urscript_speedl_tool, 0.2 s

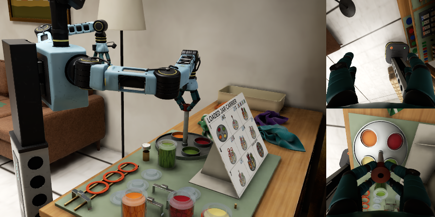R 119 403 1277, 0 100 0, 91 0 -42, 14, tips 19 -15 129, 19 16 129, -19 15 129, -19 -15 129. L -334 302 1655, 0 100 0, 57 0 -82, 112, tips 19 66 131, 19 -66 131, -19 -66 131, -19 66 131. Base. Camera 611, 1 31 95, 100 -3 0

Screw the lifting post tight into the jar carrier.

speedl(in_tool([0.001, -0.003, -0.001, 0.00, 0.00, 0.00]), a=5) # right
rq_move(255) # right
set_thumb([0.001, -0.005, 0.003]) # right
set_index([0.005, -0.003, -0.010]) # right
set_middle([0.005, -0.001, 0.000]) # right
set_ring([0.000, 0.000, 0.000]) # right
speedl(in_tool([-0.001, -0.002, 0.000, 0.00, 0.00, 0.00]), a=5) # left
rq_move(0) # left
set_thumb([0.000, 0.000, 0.000]) # left
set_index([0.000, 0.000, 0.000]) # left
set_middle([0.000, 0.000, 0.000]) # left
set_ring([0.000, 0.000, 0.000]) # left
set_base([0.000, 0.000, 0.00])
